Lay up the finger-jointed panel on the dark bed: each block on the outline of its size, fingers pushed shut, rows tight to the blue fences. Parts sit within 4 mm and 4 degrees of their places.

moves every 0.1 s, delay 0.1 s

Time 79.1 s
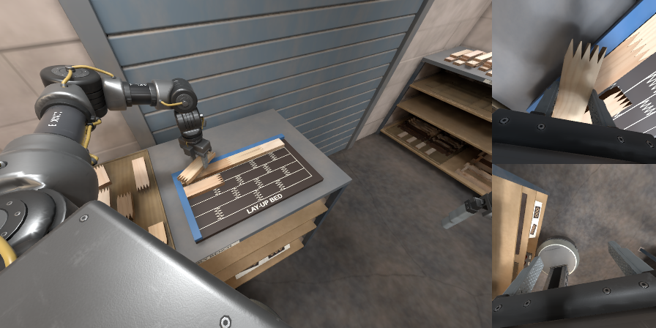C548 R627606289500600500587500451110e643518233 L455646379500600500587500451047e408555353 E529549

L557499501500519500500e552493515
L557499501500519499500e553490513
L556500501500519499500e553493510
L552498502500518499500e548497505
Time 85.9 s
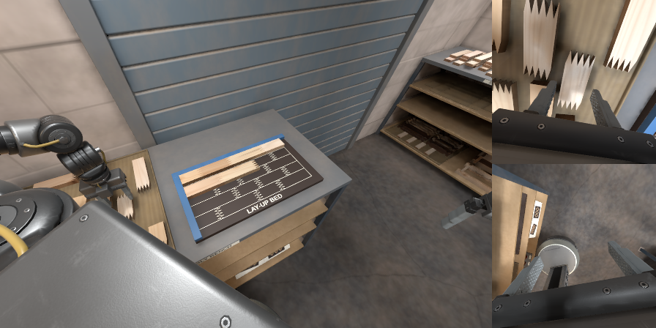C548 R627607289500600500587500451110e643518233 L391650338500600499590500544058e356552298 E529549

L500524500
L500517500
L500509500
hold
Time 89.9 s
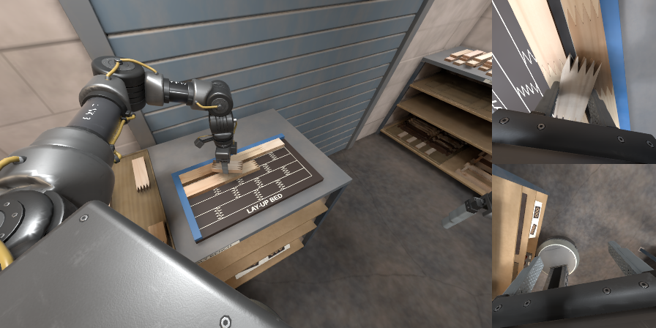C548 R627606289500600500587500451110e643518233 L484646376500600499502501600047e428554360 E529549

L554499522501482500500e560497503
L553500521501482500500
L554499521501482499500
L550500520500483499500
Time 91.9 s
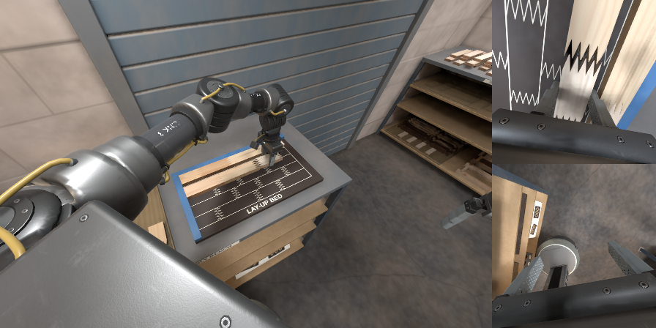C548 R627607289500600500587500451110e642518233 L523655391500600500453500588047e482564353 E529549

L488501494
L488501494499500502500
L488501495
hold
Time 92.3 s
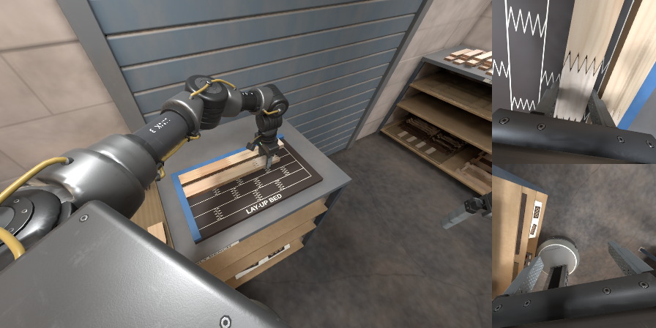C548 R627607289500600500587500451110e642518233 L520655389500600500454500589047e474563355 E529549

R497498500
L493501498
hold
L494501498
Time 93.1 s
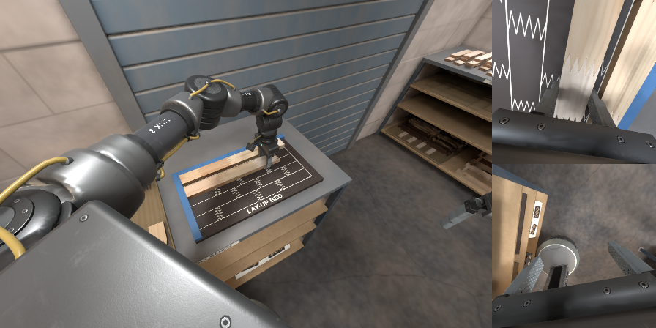C548 R627606289500600500587500451110e642518233 L521655389501600500454500589047e475563356 E529549

hold
L500494500
R501500499 L501485500
L494477498500502500500e490479506
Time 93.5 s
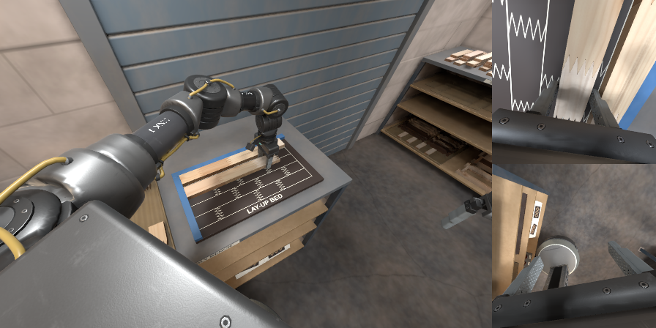C548 R627606289500600500587500451110e642518233 L520654389500600500454500589054e475563356 E529549

L482476494499505501500e478471508
R499500501 L466480490499509502504
L451491485499513503500
L444496483499515503500
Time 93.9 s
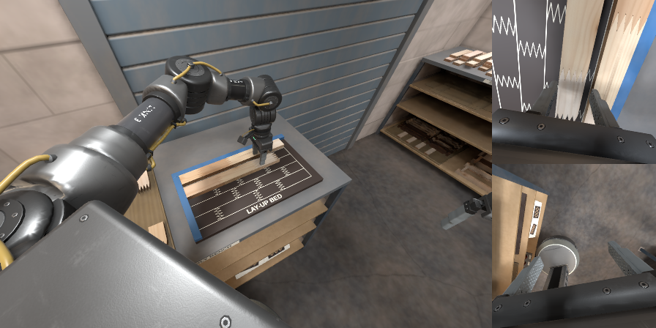C548 R627607289500600500587500451110e642519233 L511646386498600500462500592054e466554359 E529549

R499499500 L442499482498516503500
L443499482498517503500
L443499481499517504500
L443499481499516504500e451492496
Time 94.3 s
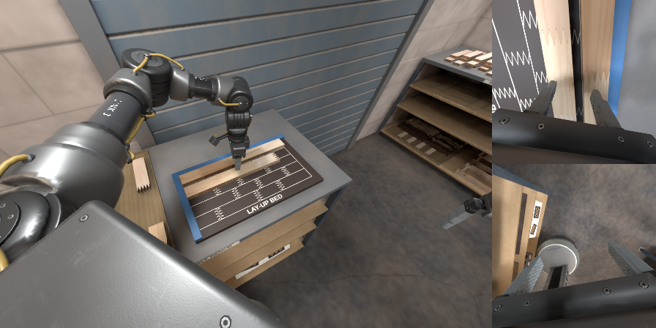C548 R627607289500600500587500451110e643519233 L488646379494600499484500599058e444551361 E529549

L442499481499516504500e452491493
L442499481500517503500
L442499482500517503500
L443499482500516504500
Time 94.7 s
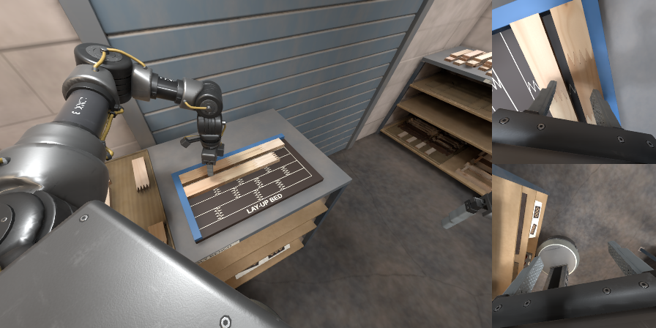C548 R627606289500600500587500451110e643518233 L467645373490599501505500600058e423547358 E529549

L443500482500516504500
L443500481501516504500
L443499482501516504500
L442499482501516504500e451501470
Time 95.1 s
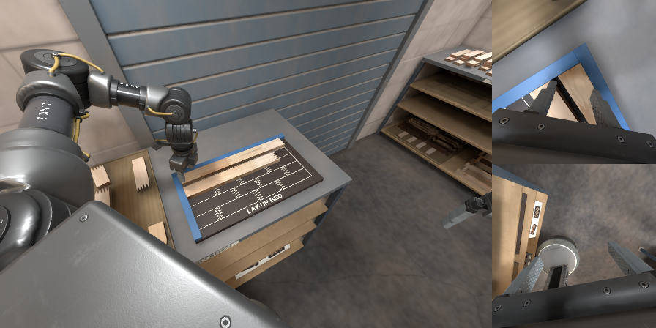C548 R627606289500600500587500451110e642518233 L441644364485599505530500595058e403547351 E529549

L442499482501517503500e448503463
L443499481501516503500e448507458
L443499481501516503500
L444499482502516503500
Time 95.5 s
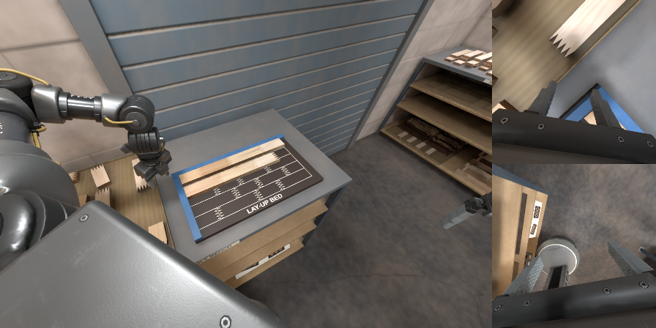C548 R627606289500600500587500451110e643519233 L418644357483598510551500586058e381549336 E529549

L444500482502517503500
L444500482502516503500e458515434
L444500481503516503500e464505430
L443499481503516503500e471496429
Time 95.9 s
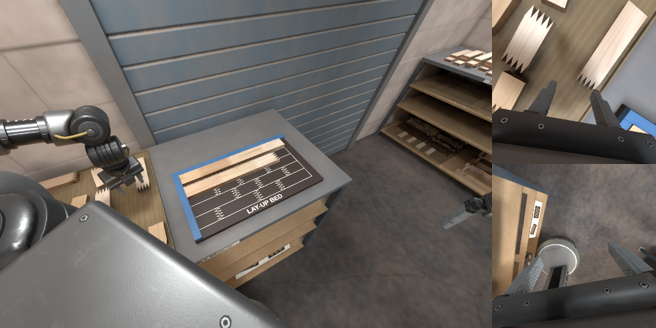C548 R627606289500600500587500451110e643518233 L395644350483597517569500572058e362556312 E529549

L443498482503517503500e478495428
L443498483503517503500
L444499483503517502500
L447499483503516502500
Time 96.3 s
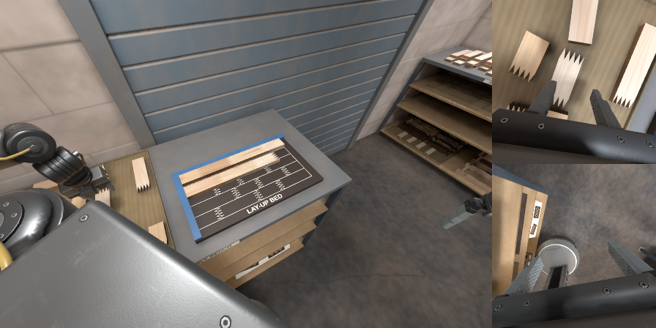C548 R627607289500600500587500451110e643519233 L372644343484596525584500554058e352555282 E529549

L450499484503515502500e498503445
L459499487503512501500
L470500490502509501500
L481500494501506501500
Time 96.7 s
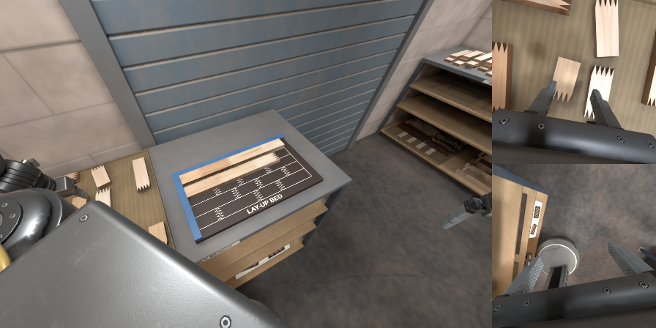C548 R627607289500600500587500451110e643519233 L353644337488594531593500538058e351556261 E529549

hold
hold
hold
hold
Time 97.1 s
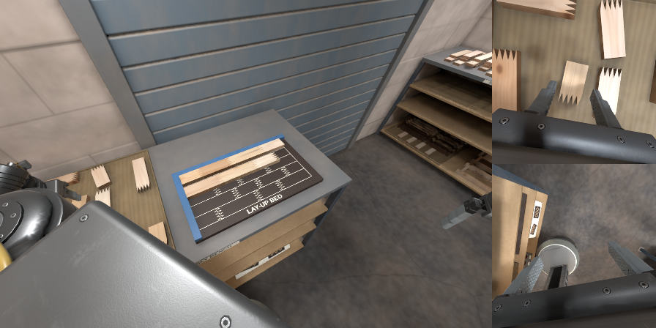C548 R627607289500600500587500451110e643519233 L350644336488594532594500534058e351555257 E529549

L500510500
L500521501
L500528501e501518505
L500529501
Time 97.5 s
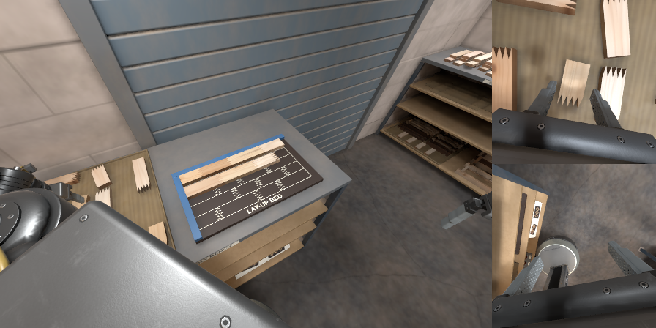C548 R627607289500600500587500451110e643519233 L350649336488594532594500534058e351557258 E529549

L500524500
L500517500
L501509500
hold
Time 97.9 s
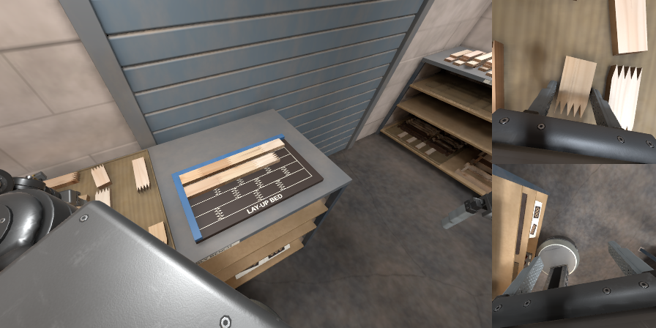C548 R627607289500600500587500451110e643519233 L350658337488594532594500534058e351563260 E529549

hold
L500499499500500500475
hold
hold
L500500500
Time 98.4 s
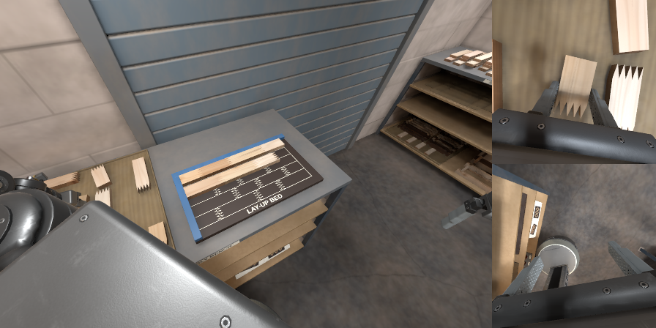C548 R627607289500600500587500451110e643519233 L350658336488594532594500534051e351563260 E529549

L500498500
L500489500
L500479500
L500471500e499486494
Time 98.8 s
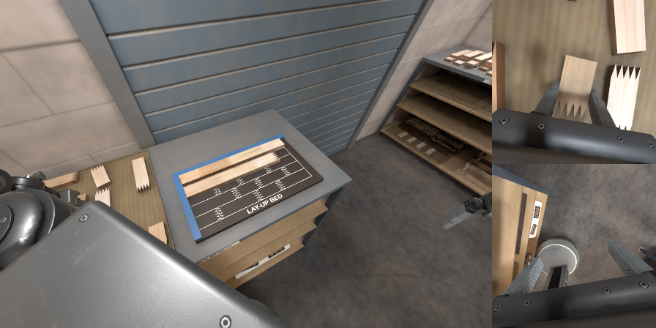C548 R627607289500600500587500451110e643519233 L350656336488594532594500534047e351562260 E529549

L501469500e499487493
L500479500e500492497
L500492500e500496499
Le500498501
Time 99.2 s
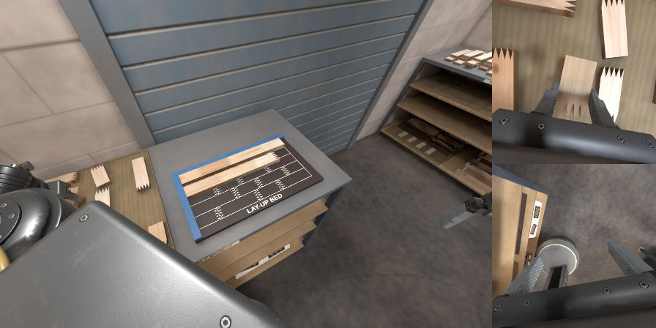C548 R627606289500600500587500451110e642519233 L350645336488594532594500534047e351557258 E529549

hold
L500500500
hold
hold
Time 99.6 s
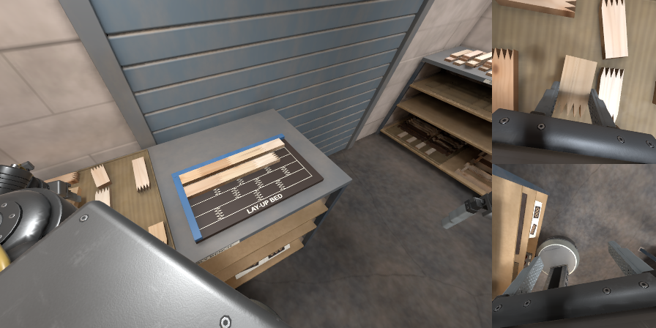C548 R627606289500600500587500451110e643518233 L350646336488594532594500534047e351556258 E529549

L509499503500502500500
L520500507500505500500
L532500512500507500500
L541500515500509500500e498503518
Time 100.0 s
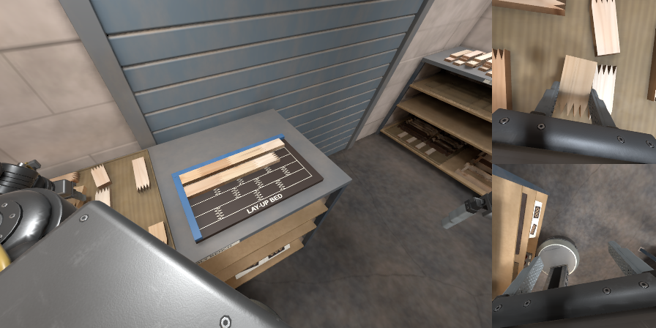C548 R627606289500600500587500451110e643518233 L355646338489594532595500530047e351556259 E529549

L550499517500510499500e499504525
L553499519500511499500e500503532
L556500520500512500500e502501541
L555500519500512500500e505501544
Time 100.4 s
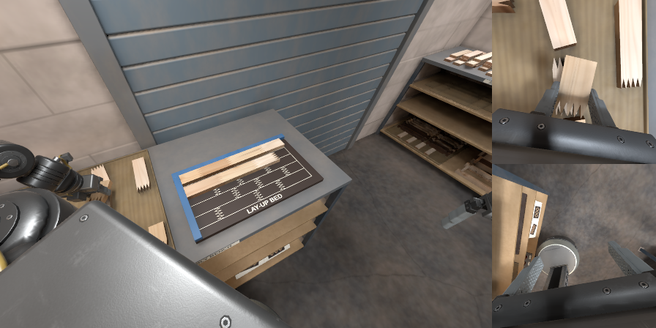C548 R627607289500600500587500451110e643518233 L372645344494594533598500518047e351557270 E529549

L555500519500512500500
L555499519500512499500
L556500518500512499500
L556499519500511500500
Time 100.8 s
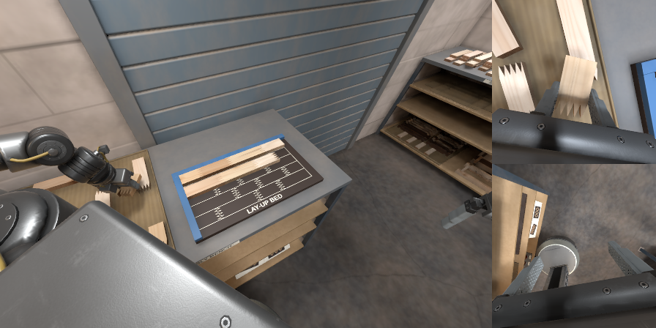C548 R627607289500600500587500451110e643518233 L398646353500594534600500499047e353557289 E529549

L556499520500511500500
L555499520500512500500
L556500519500512499500
L556500518500512500500
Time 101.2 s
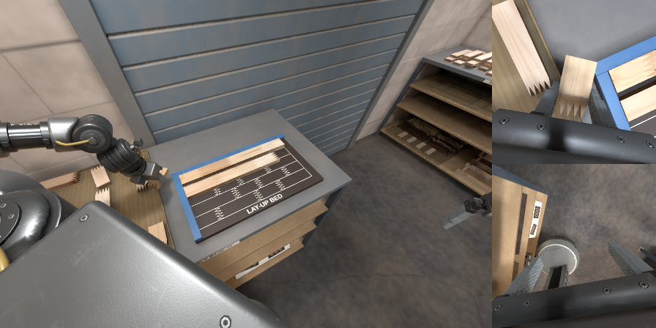C548 R627607289500600500587500451110e643518233 L417646359505594534599500485047e362555312 E529549

L555499518500511500500
L555499519500512500500e541495547
L555499519500512499500e542494542
L555499519501512499500
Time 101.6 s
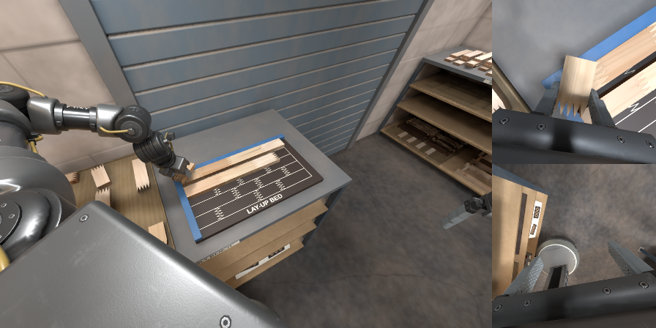C548 R627607289500600500587500451110e643518233 L443646368511594532594500467047e378554333 E529549

L555499519501511500500
L555499519500511500500
L555500519500512500500
L555500519500512500500
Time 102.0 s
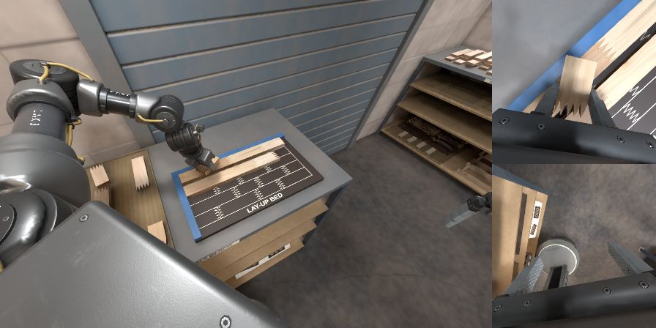C548 R627605289500600500587500451110e642518233 L463644375516594530589500454047e397551348 E529549

L555499519500512500500
L555499518500511500500
L555499518501511499500
L554499519501511499500
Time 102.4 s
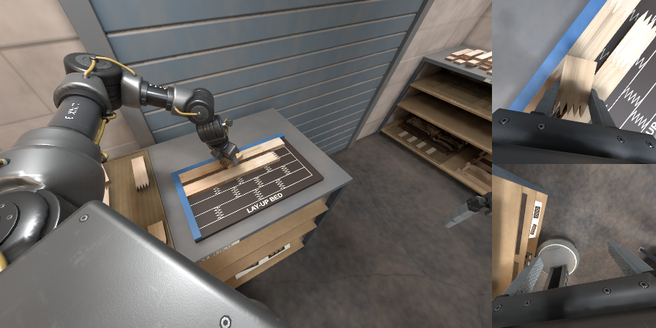C548 R627605289500600500587500451110e642518233 L488644383521594526579500438047e417551357 E529549

Re501500500 L554499519500512499500e550499510
L555499519500512500500
L555499519501512500500
L555499518501511500500
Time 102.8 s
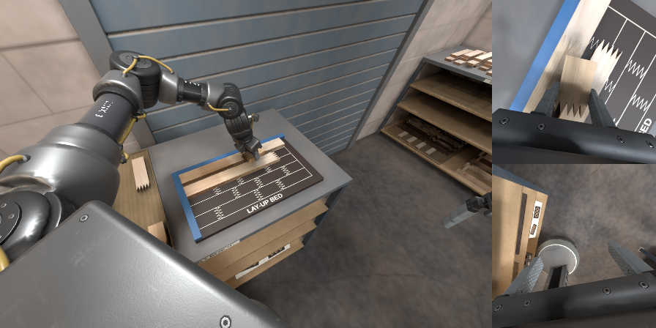C548 R627606289500600500587500451110e643518233 L511645391525594523567500426047e437552361 E529549

L554499519500511500500
L554499519500511500500
L548499517501510499500
L542500515501509499500
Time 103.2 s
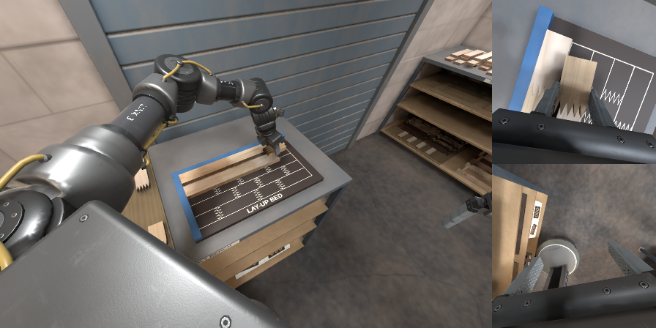C548 R627606289500600500587500451110e643518233 L533644398528594518555499416047e460554360 E529549

L533500512501507500500
L524499509501505500500
L513499505
L504499502500501500500
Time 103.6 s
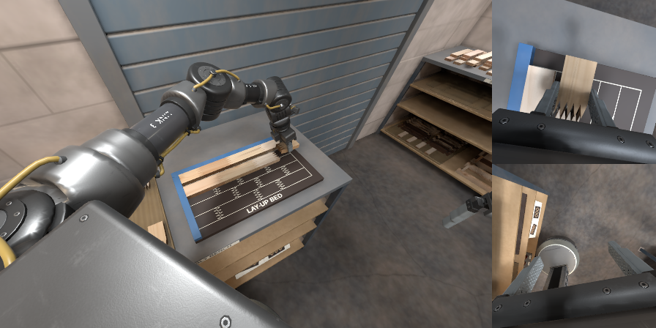C548 R627606289500600500587500451110e642518233 L545644403530594516547500412047e477556355 E529549

hold
hold
hold
L499508499
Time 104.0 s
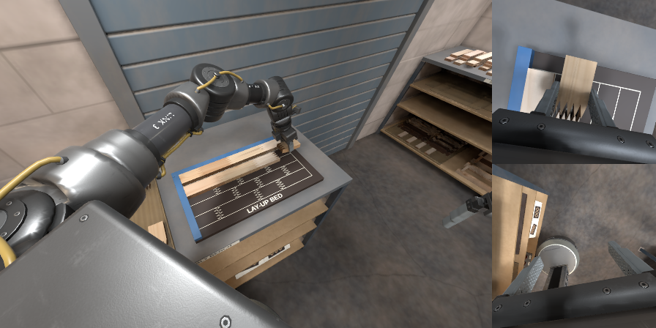C548 R627606289500600500587500451110e643518233 L546644403530594516546500411047e479557355 E529549

L497516498
L496521497
L495518498
L493514496
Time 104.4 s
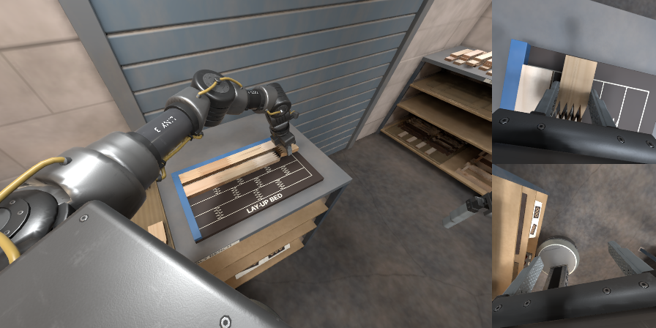C548 R627606289500600500587500451110e642518233 L545650402530594516546500411047e479560355 E529549

L490509494
L489503493
L487501493
L488501494499500501500
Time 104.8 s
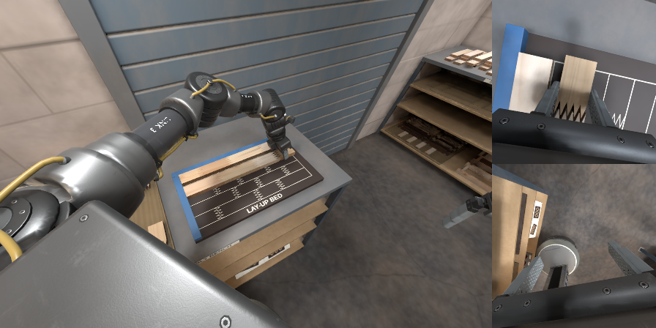C548 R627606289500600500587500451110e642518233 L541654400530594516546500411047e474562356 E529549

L489501495
L490501495
hold
R497498499 L492501497
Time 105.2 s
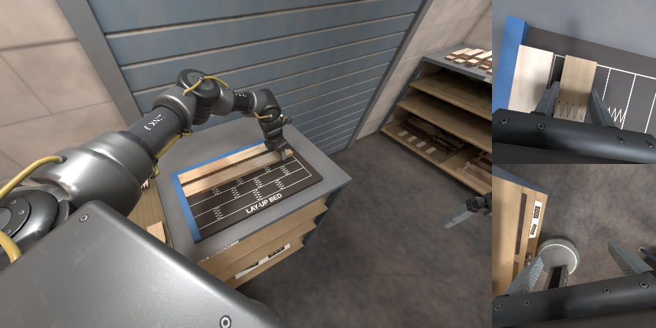C548 R627606289500600500587500451110e642518233 L538653399530594516547500412047e469561357 E529549

L493501498499500502500
hold
hold
L497501498499500501500
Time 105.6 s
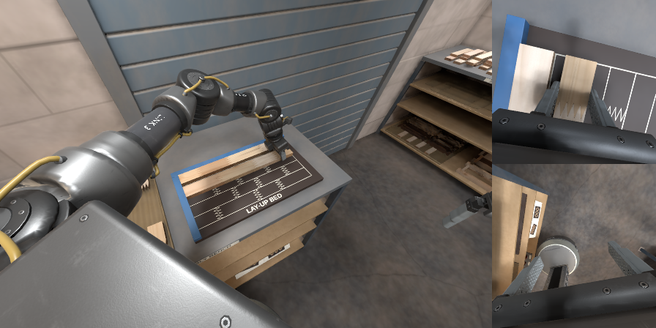C548 R627606289500600500587500451110e642518233 L538653399530594516547500411047e469561357 E529549

L499501499500500500510
L499501499500500500507
hold
hold
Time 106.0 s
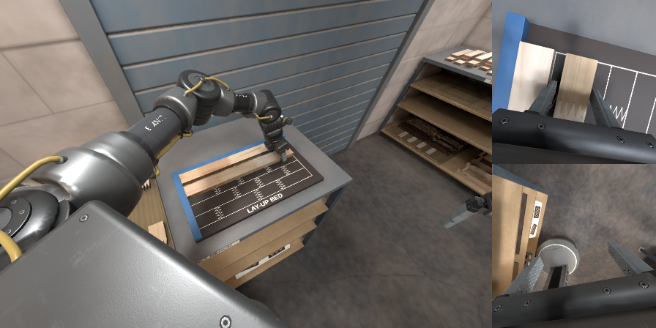C548 R627606289500600500587500451110e643518233 L539654399530594516546500411057e470561357 E529549

L501498500
R501500499 L502490500
L500481498
L491477490499500502500
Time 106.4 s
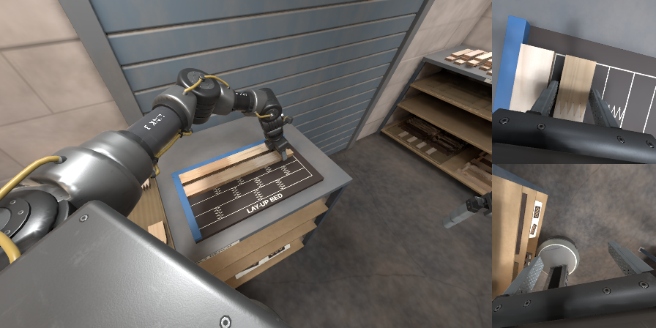C548 R627606289500600500587500451110e642518233 L539653399530594516546500411054e470560357 E529549

R499500500 L481479478497500505500
L471488466495500509500
L465497457494500511500e483483504
L461503451493500512500
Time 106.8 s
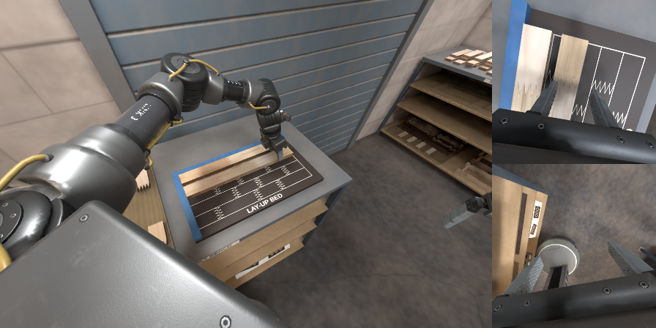C548 R627606289500600500587500451110e643518233 L531645389522597512546500411054e464553359 E529549

L461504451493500512500
L462505452493500513500
L465505458493500512500
L471513470495500508500
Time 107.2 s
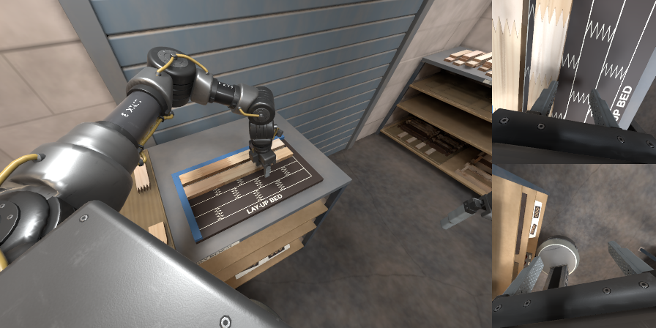C548 R627607289500600500587500451110e643519233 L515647370506600504546501411054e458550360 E529549

L475520482497500505500
L481521495
L486515504
L488508512
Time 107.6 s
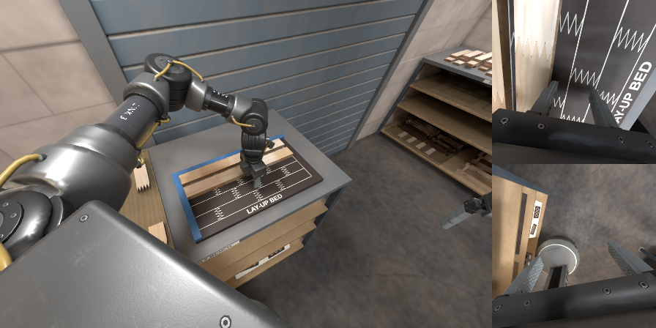C548 R627607289500600500587500451110e643519233 L506654364500600500546500411054e454553361 E529549

L490503514
L494500510
L498500504
hold
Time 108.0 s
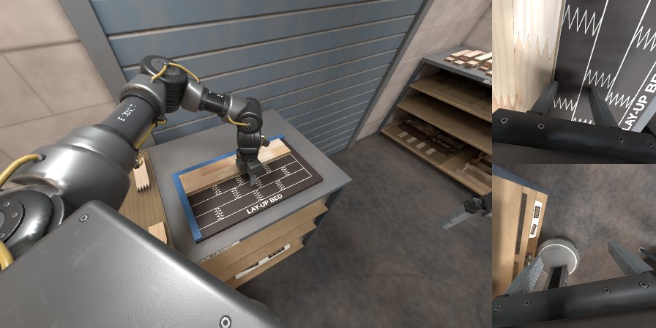C548 R627607289500600500587500451110e643519233 L503655368500600500546500411053e451555361 E529549

hold
hold
L500498500
L501496498
L501488497
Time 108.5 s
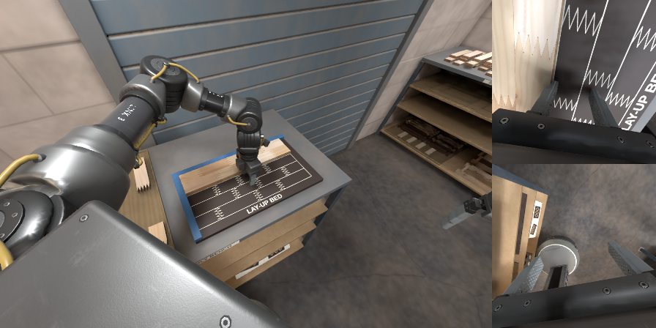C548 R627607289500600500587500451110e643519233 L503655368500600500546500411053e451555361 E529549

L499480497500499500500
L487477498500495500500e483482501
L473480499500491500504e471484500
L457488501500486500500e458491498
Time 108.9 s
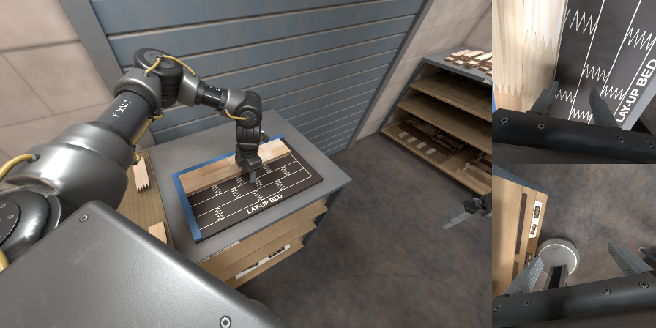C548 R627607289500600500587500451110e643519233 L501649367500600500549500413054e448550361 E529549

L446495502500483500500e447496496
L441500502499481500500
L441499502500480500500
L441501501500480500500
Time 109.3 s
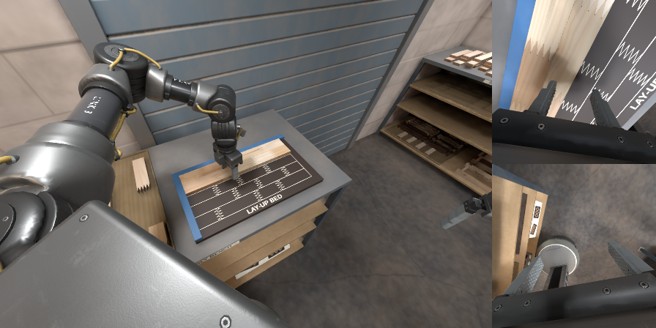C548 R627607289500600500587500451110e643519233 L485646367500600500564500423058e428548359 E529549

L442499502500481500500
L442500502499481500500
L442500502500481500500
L441500502500480501500
